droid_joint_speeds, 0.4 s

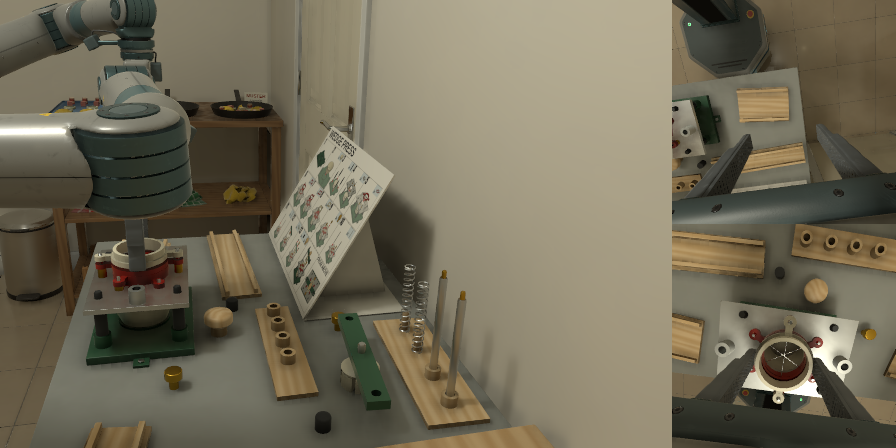R joints 92 18 -86 118 -86 93 -79, 462 -1 938, 0 0 -100, -1 -100 0, 87. L joints 116 64 -97 124 108 -97 60, 462 340 1046, 1 0 -100, 0 100 0, 99. Torso joints 646. Base. Camera 536 -932 1326, 25 90 -35, 97 -25 4

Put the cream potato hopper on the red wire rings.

[-0.01, 0.00, -0.01, 0.00, -0.02, -0.01, 0.00, 0.40, 0.00, 0.00, 0.00, 0.00, 0.00, 0.00, 0.00, 0.23, 0.000, 0.000, 0.000, 0.000]
